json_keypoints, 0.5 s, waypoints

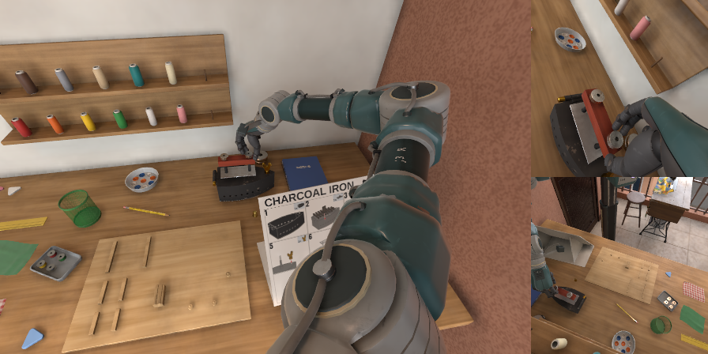R 462 -603 176, -3 0 -100, 97 -25 -3, 35, tips 15 22 125, 24 72 125, 6 72 125, -10 40 66, -22 39 60. Base. Head -60 45. Camera 93 -77 704, 36 -61 -71, -86 -51 0
{"arm": {"points": [465.1, -602.9, 296.4, 435.6, -595.7, 177.1, 488.5, -609.6, 175.7], "thumb": [14.9, 21.8, 124.6], "index": [24.0, 71.6, 125.5], "middle": [6.5, 71.5, 125.0], "ring": [-10.1, 40.0, 65.8], "little": [-21.6, 39.3, 59.8]}, "base": [0.0, 0.0, 0.000], "head": [-1.039, 0.779]}

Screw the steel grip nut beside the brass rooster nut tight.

{"arm": {"points": [464.9, -603.5, 297.1, 438.6, -615.6, 177.5, 487.9, -591.1, 176.8], "thumb": [15.0, 21.5, 124.8], "middle": [6.5, 71.6, 125.0], "ring": [-10.2, 40.1, 65.3], "little": [-21.4, 39.3, 59.8]}}
